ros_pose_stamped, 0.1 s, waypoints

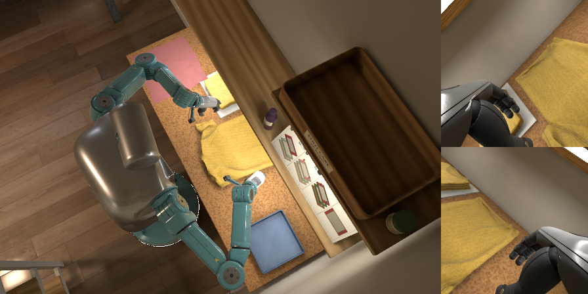R 402 -298 168, -7 16 -99, 100 2 -6, 46, tips 15 16 124, 21 77 125, 4 78 125. L 443 66 168, -6 1 -100, -97 22 6, 46, tips 14 -16 124, 21 -77 125, 4 -78 125. Base. Camera 108 -497 1698, 17 25 -95, 81 -59 -1
right_pose: {position: {x: 0.4021, y: -0.2984, z: 0.1685}, orientation: {x: -0.699, y: -0.710, z: -0.033, w: 0.078}}
right_gripper: {position: 0.0464}
right_thumb: {thumb_x: 0.0148, thumb_y: 0.0161, thumb_z: 0.1243}
right_index: {index_x: 0.0212, index_y: 0.0774, index_z: 0.1253}
right_middle: {middle_x: 0.0039, middle_y: 0.0776, middle_z: 0.1254}
left_pose: {position: {x: 0.4432, y: 0.0662, z: 0.1676}, orientation: {x: 0.625, y: -0.780, z: -0.023, w: 0.019}}
left_gripper: {position: 0.0461}
left_thumb: {thumb_x: 0.0145, thumb_y: -0.0163, thumb_z: 0.1244}
left_index: {index_x: 0.0210, index_y: -0.0772, index_z: 0.1253}
left_middle: {middle_x: 0.0040, middle_y: -0.0777, middle_z: 0.1252}
base: {forward: 0.0000, left: 0.0000, turn_left: 0.000}

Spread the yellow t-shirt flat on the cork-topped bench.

right_pose: {position: {x: 0.3948, y: -0.2986, z: 0.1711}, orientation: {x: -0.694, y: -0.713, z: -0.029, w: 0.092}}
right_thumb: {thumb_x: 0.0149, thumb_y: 0.0158, thumb_z: 0.1243}
right_index: {index_x: 0.0211, index_y: 0.0767, index_z: 0.1253}
right_middle: {middle_x: 0.0040, middle_y: 0.0768, middle_z: 0.1253}
left_pose: {position: {x: 0.4357, y: 0.0685, z: 0.1707}, orientation: {x: 0.624, y: -0.780, z: -0.034, w: 0.025}}
left_gripper: {position: 0.0463}
left_thumb: {thumb_x: 0.0146, thumb_y: -0.0161, thumb_z: 0.1244}
left_index: {index_x: 0.0210, index_y: -0.0768, index_z: 0.1253}
left_middle: {middle_x: 0.0041, middle_y: -0.0769, middle_z: 0.1251}
